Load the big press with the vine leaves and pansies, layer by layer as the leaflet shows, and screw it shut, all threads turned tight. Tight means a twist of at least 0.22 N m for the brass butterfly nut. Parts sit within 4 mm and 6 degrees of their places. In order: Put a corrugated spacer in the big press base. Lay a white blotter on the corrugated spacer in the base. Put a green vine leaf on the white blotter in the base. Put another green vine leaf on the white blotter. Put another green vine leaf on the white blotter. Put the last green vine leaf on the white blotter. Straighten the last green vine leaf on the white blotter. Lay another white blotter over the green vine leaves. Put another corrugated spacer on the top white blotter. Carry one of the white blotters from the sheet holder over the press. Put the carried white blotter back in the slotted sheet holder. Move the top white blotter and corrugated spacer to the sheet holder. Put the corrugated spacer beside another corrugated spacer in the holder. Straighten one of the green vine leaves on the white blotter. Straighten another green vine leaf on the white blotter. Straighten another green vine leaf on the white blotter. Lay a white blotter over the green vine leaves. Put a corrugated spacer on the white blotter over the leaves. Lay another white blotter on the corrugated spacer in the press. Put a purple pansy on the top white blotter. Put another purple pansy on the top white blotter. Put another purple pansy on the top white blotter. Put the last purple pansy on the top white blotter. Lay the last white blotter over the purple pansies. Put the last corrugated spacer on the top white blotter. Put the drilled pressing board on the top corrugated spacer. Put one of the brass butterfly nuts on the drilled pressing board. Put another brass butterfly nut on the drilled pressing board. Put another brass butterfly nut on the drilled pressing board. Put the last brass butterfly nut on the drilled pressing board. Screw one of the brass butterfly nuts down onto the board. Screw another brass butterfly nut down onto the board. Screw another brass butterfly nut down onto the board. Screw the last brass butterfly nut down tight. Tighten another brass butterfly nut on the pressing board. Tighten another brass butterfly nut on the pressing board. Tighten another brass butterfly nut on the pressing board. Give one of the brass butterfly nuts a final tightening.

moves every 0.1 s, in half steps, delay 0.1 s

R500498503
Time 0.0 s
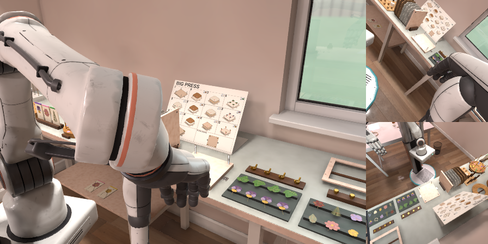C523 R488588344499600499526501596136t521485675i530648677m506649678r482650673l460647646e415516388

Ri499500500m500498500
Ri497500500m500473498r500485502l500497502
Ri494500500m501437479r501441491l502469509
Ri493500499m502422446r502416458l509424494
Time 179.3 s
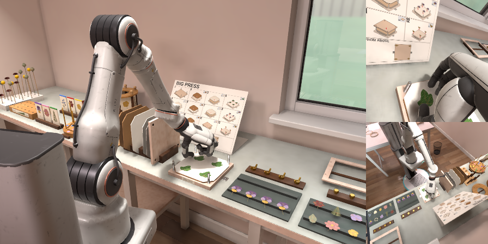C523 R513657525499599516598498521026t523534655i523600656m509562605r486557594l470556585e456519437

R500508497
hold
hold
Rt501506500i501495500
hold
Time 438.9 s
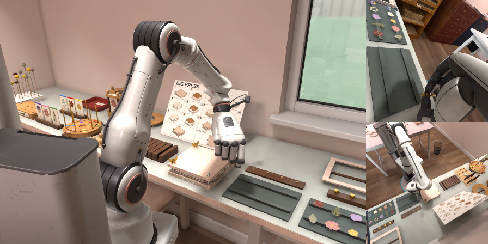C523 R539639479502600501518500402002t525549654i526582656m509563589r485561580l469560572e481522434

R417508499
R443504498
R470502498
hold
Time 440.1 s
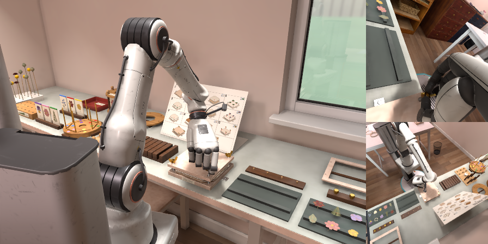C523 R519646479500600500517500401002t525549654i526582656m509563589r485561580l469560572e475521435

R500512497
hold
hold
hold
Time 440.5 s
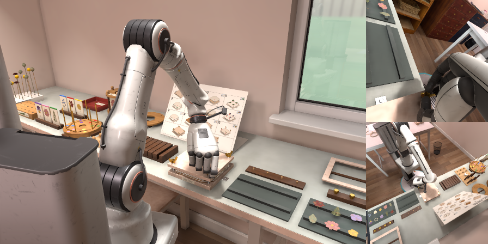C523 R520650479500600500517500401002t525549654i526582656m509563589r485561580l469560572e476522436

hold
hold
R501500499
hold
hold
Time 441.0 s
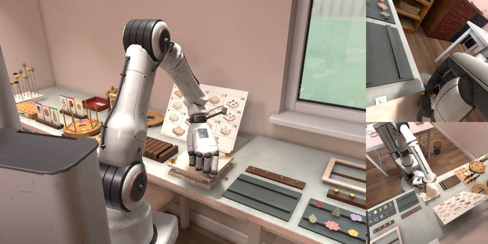C523 R520650479500600500517500401002t525549654i526582656m509563589r485561580l469560572e476522436

hold
Rt500503499i500497499
Rt500499500i500499500
Ri500501500
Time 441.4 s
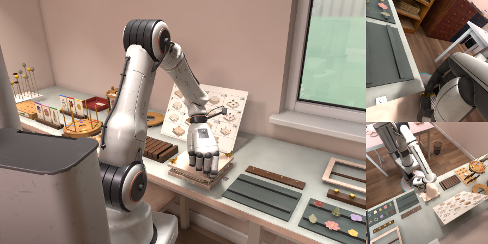C523 R520650479500600500517500401002t525549654i526582657m509563589r485561580l469560572e476522436

Rt500498500i500502500
Rt500498500i500503500
Rt500497500i500503500
Rt500496500i499506500m500499506r500499502l501497503
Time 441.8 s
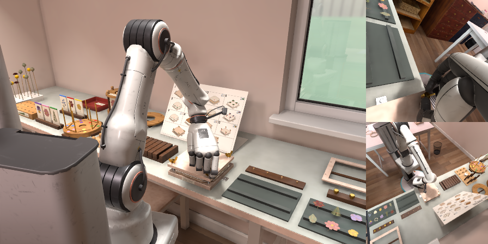C523 R520650479500600500517500401006t524547654i526585657m509563589r485561580l469560572e476522436

Rm500498510r500497509l500498504
Rm499499512r500499507l501497508
Rm499500509r500499504l500499505
Rm500501506r500500503
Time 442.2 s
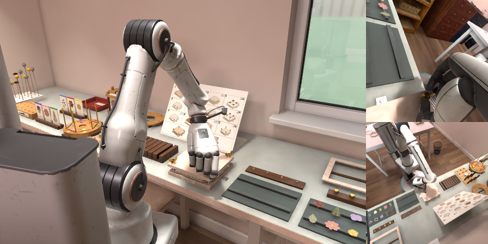C523 R520650479500600500517500401011t524543654i525590657m509561600r486558587l469556578e476522436

Rr500500503l501500502
Rm500500502r500500503l501500502
Rr500500503l501500502
Rr500500503l500500502
Rm500500501l500500502
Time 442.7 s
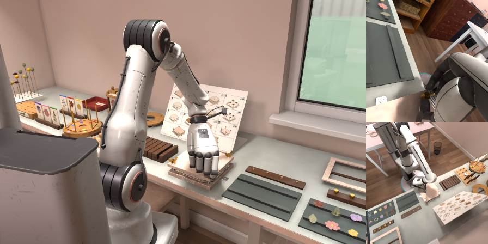C523 R520650479500600500517500401011t524543654i525590657m509562605r486558591l469556582e476522436

Rr500499502l501500502
R500486497
R500464497500498500500l501499501
R499448499500486500500
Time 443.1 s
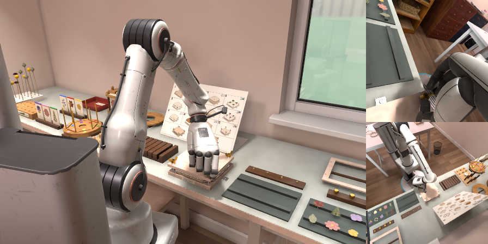C523 R520648479500600500517500402011t524543654i525590657m509561605r486557594l470556584e476522436

R499444499501470499500
R499452499501462499500
R500462497500464497500
R500476497499476499500
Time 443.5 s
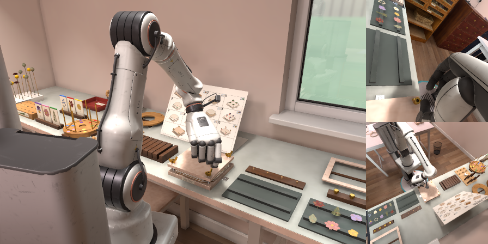C523 R520637479501600501539501408011t524543654i525590657m509561605r486557594l470555585e471517427

hold
R499498499500498500500
hold
hold
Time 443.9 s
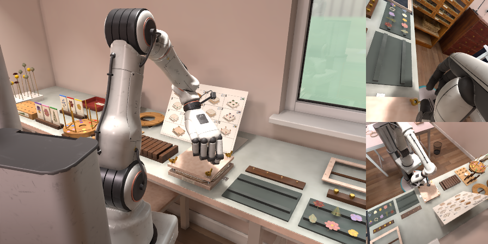C523 R520635479501600501546500411011t524543654i525590657m509561605r486557594l470555585e468515424

Rt505502502i499505502m500500502
Rt535519503i497529511m499501520r500499507l500500502
Rt560544492i498570507m496542565r498513549l500500520
Rt561567472i509593488m496616562r491573576l488531557
Rt531576455i514578472m498644520r490635545l475591552
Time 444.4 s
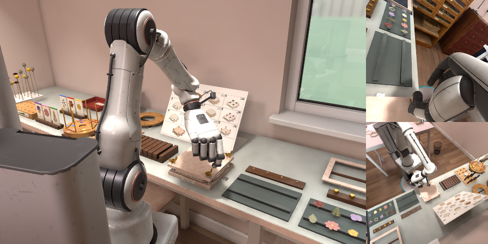C523 R519635479501600501545500411012t559560658i522623668m508564634r486555608l470554590e468515424

Rt499564455i512537479m501607479r492626501l469614514
Rt486537473i507513488m502544475l480582483
Rt492513490i503501499m501508493l495529482
Rt495495510i503491508m500464521r501489507
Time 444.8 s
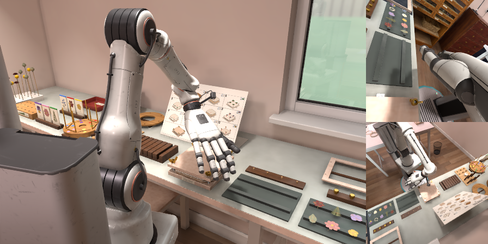C523 R520635479501600501546500411041t592639609i535697644m506706656r475689654l442655638e468515424

Rt489483520i503477520m500386518r505423524l504474516
Rt475475525i504470522m501354461r509366486l518413513
Rt467475517i502469519m502392422r509378429l527389466
R501498499t473483510i501480511m501460429r505438414l521419433
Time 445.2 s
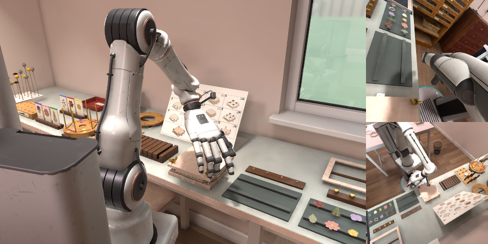C523 R519635479501600501545500411000t573629626i540678661m506596668r481615670l447633646e468515424

Rt487491503l512474442
Rt497496500i500496502m500500490l504500476
Rt500497500m500501492r500501496l501501493
R490500504500498500500t500498499m500501494l501501497
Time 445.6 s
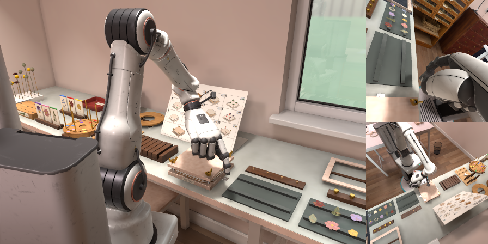C523 R520635479501600501545500411000t547613635i541658672m508556597r486553584l468553581e468515424

R471502513500492500500t499499500l500501498
R448504527500486500500
R425506537500480500500
R409508547500476500500
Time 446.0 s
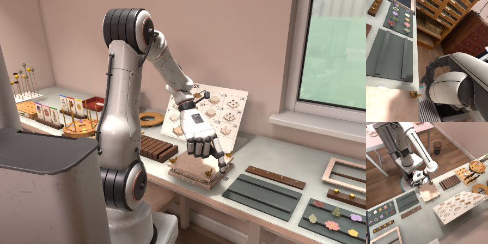C523 R514636482501600501550500414000t547611634i541657672m508557591r486554583l469554578e467515424

R399510553500472500500
R398510555500472500500
R395510555501470501500
R401510552503472503500
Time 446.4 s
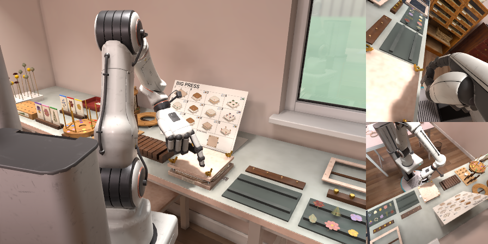C523 R492638494502600500566498425000t547611634i541657672m508557591r486554583l469554577e460517429

R406508549501474504500
R424506541500478503500
R444504531500484503500
R467502517503490503500
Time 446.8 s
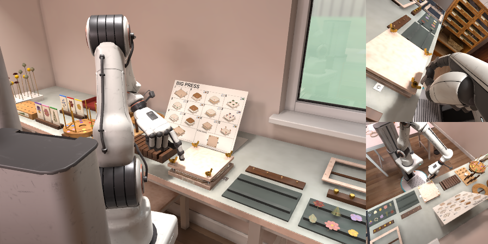C523 R472640504503600500579498439000t547611634i541657672m508557591r486554583l469554577e452519434

R489500505
R500498500
hold
hold
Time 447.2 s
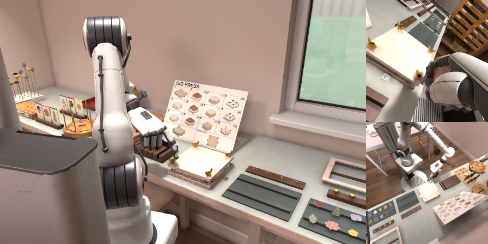C523 R467641507502600501582499443000t547611634i541657672m508557591r486554583l469554577e451520435

hold
hold
R503500497
hold
R503498497
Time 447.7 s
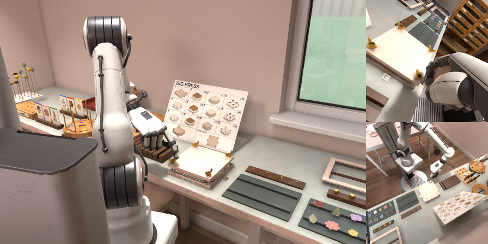C523 R468641507501600501582499443000t547611634i541657672m508557591r486554583l469554577e451520435

hold
hold
R496510496
R493524496
R494532497
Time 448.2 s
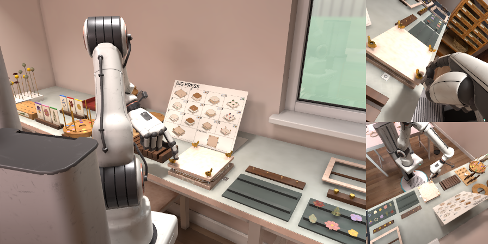C523 R467642506501600501582499443000t547611634i541657672m508557591r486554583l469554577e451520435

R496528498
R477518502
R459504511
R462498530
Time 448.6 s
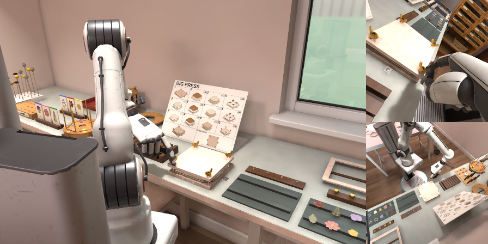C523 R463648507501600501582499443000t547611634i541657672m508557591r486554583l469554577e449522439

R482498545
R508498550i500497501
R533498541
R549498517i502497501
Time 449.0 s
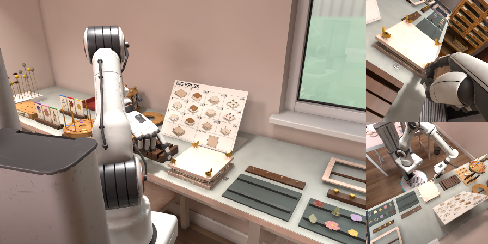C523 R461648516502600500581499442000t547611634i538656672m508557591r486554583l469554577e447526445

R555498492i503500500
R541498465i503501500
R520498448i502504499
R492498447i500504499
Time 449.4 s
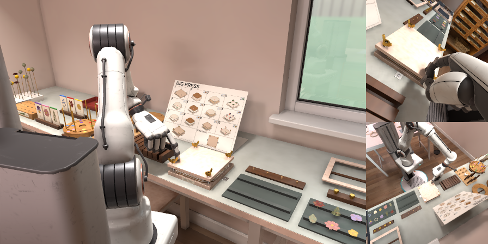C523 R470648513501600501582500443000t547611634i542652674m508557591r486554583l469554577e451525444

R469500458i499504499
R452500481i498503499
R450500505
R465498533i497499500
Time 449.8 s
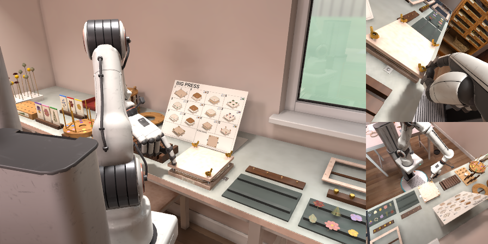C523 R463648507501600501582500443000t547611634i542660671m508557591r486554583l469554577e449522439

R486500549i498497501
R514498550i499496502
R537498537i502495502
R552498512
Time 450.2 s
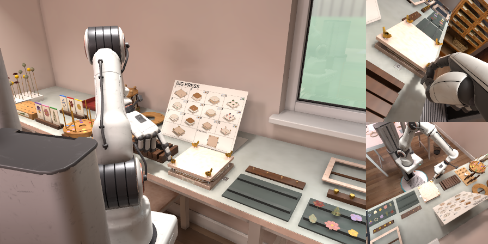C523 R460648515502600500581499442000t547611634i537658672m508557591r486554583l469554577e447526445

R554500488i504500500
R537498460i504502499
R516498447i503505498
R487498449
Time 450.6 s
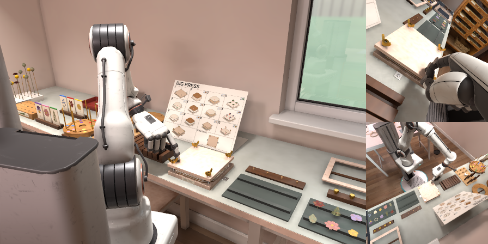C523 R470648513501600501582500443000t547611634i542652674m508557591r486554583l469554577e451525444

R464500462i499505498
R449500487i498502499
R451500513i497500500
R469498537i497497501
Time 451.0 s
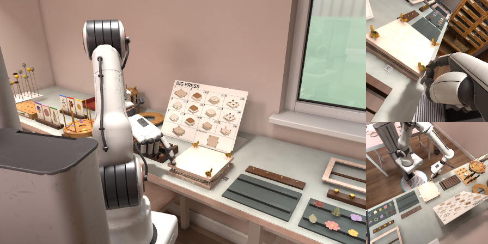C523 R462648507502600501582499443000t547611634i543660670m508557591r486554583l469554577e449522439

R491500549
R518500546i499496502
R541498535i502496502
R554498507
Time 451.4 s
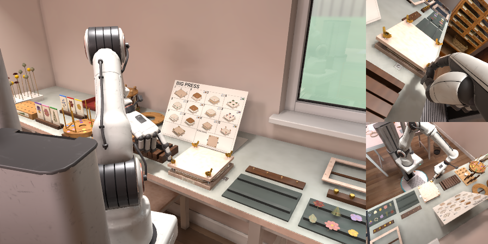C523 R461648516502600500581499442000t547611634i537656672m508557591r486554583l469554577e447526446

R553498480i504501500
R534498457i504503499
R510500447i503504498
R483500450i501504498
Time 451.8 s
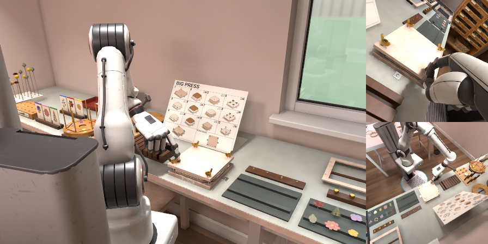C523 R470648512501600501582500443000t547611634i542653674m508557591r486554583l469554577e451524443

R462500465i499504499
R449498493i498502500
R454498518i497499501
R473500542i498497501
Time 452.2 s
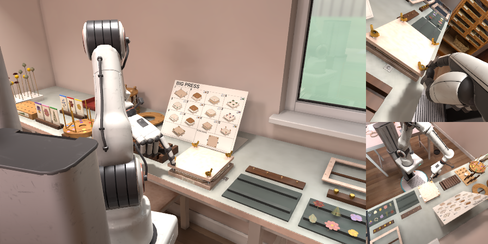C523 R462648507502600501582499443000t547611634i542661671m508557591r486554583l469554577e449522439

R497500552i499497501
R525500545i500496502
R546498531i503495502
R555500503
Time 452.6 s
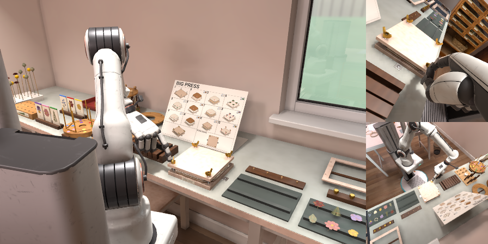C523 R462648517502600500581499442000t547611634i538655673m508557591r486554583l469554577e447527446

R549498476i503500499
R530498456i503502499
R505498446i503504498
R477500453i501505498
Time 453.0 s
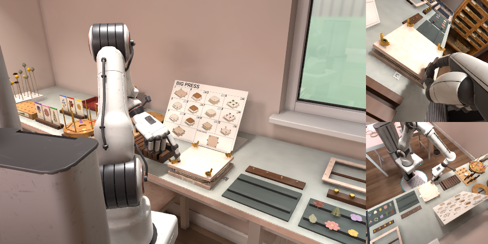C523 R470648513501600501582500443000t547611634i542651674m508557591r486554583l469554577e451524443

R457500469i499505498
R451498497i497503499
R457498521
R476498539i498498501
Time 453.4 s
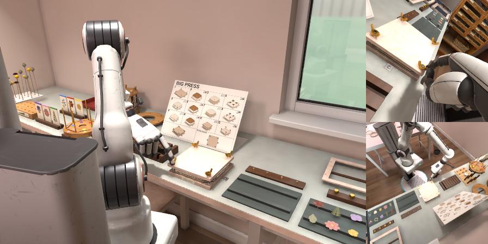C523 R461648508502600501582499443000t547611634i542660670m508557591r486554583l469554577e448522439

R497496544i499497502
R514496536i500496502
R520496525i502495502
R514496512i503496501
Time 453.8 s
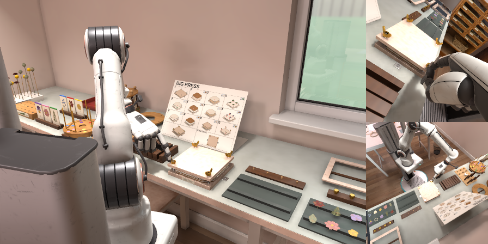C523 R460648515502600500581499442000t547611634i538658672m508557591r486554583l469554577e447526445

hold
R504498499i503500500
Ri503501500
Ri503502499
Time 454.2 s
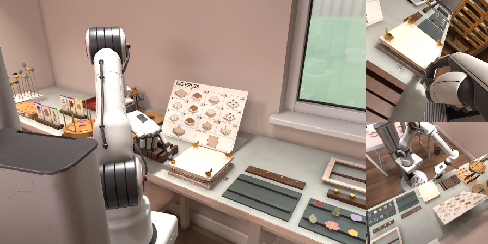C523 R461648517501600501582499442000t547611634i540653673m508557591r486554583l469554577e448527446

hold
Ri502503499
R500490494i501504499
R497476491
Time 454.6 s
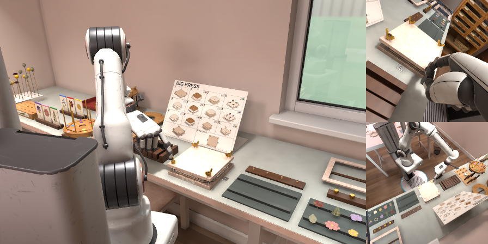C523 R462648517501600501582499443000t547611634i542653673m508557591r486554583l469554577e448527446

R506464503501500501500i500504499
R526466533
R549476564i499501499
R561490585i499499500
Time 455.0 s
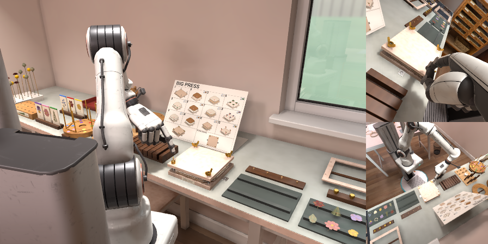C523 R463642519501600502582500443000t547611634i543658672m508557591r486554583l469554577e449525444

R568496596i499498500
R572498597
R566502591
R556510577503498500500
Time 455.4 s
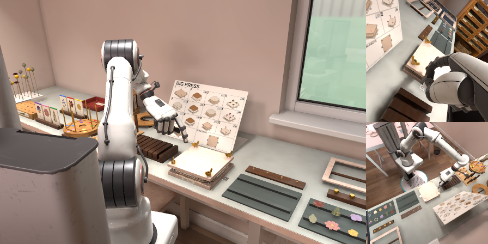C523 R479640542500600500582500442000t547611634i541656672m508557591r486554583l469554577e453536458

R539520554
R522532526
R515530505
R533514494
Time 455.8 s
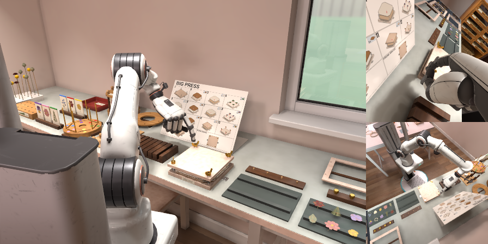C523 R486646552500600500582500443000t547611634i541656672m508557591r486554583l469554577e457547467

R544500483
R537498463
R516500450
R489500447i499502500
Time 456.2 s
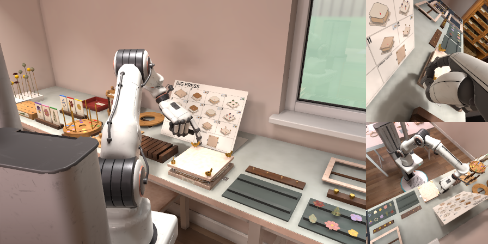C523 R494647547500600501582500443000t547611634i542654673m508557591r486554583l469554577e460544465

R466498461i498503499
R451498483
R452498510
R464500534
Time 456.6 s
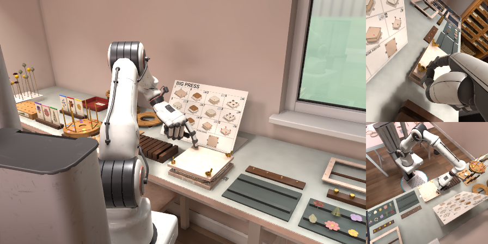C523 R488647541500600502583501444000t547611634i541659671m508557591r486554583l469554577e457538460

R484500548i499497502
R513500549i500496502
R537498534i501496502
R552498512i503497501
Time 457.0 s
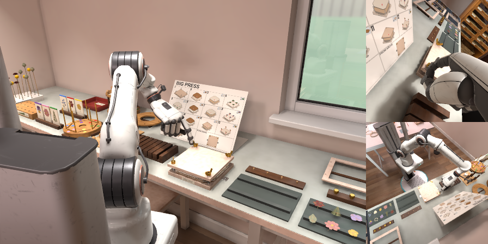C523 R485647550501600501582499442000t547611634i537656673m508557591r486554583l469554577e456546466

R553498486i504499500
R538498462i503502499
R514498448
R486498447i500505498
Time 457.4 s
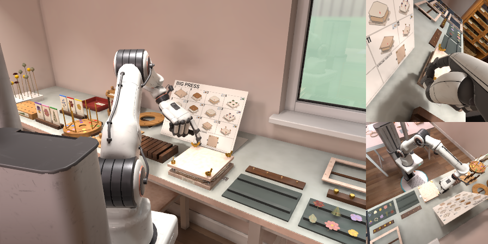C523 R493647547500600501582500443000t547611634i542651674m508557591r486554583l469554577e460544465

R466498461i499505498
R451498486i498503499
R451500513i497500500
R463500537
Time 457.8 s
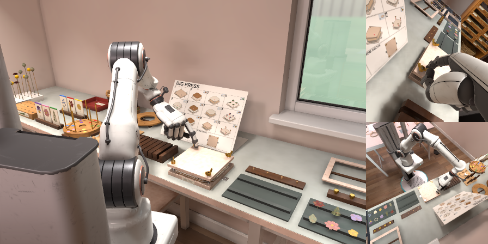C523 R486647541501600502582500443000t547611634i542660671m508557591r486554583l469554577e457538460

R487500548i499496502
R517498547i500495502
R540498534
R553498510i503498501
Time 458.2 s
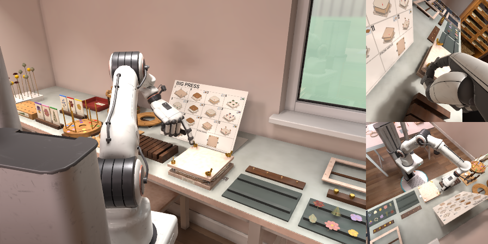C523 R485647550501600501582499442000t547611634i538655673m508557591r486554583l469554577e456546467

R550498483
R535498459
R513498447i502503499
R486498450i500504498
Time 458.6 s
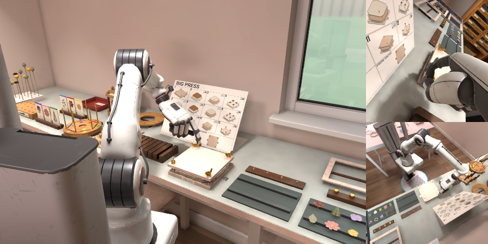C523 R493648546500600501582500443000t547611634i542652674m508557591r486554583l469554577e460544465

R463498463i499504498
R451498489i498503499
R453500514i497500500
R466500537
